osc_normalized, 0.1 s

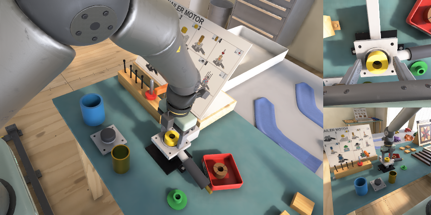R 535 -56 916, 0 1 -100, 0 -100 -1, 66. Camera 200 -342 1474, 49 51 -71, 78 -62 9

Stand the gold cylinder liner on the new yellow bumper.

[-0.012, 0.006, 0.078, 0.000, 0.000, 0.000, -0.20]
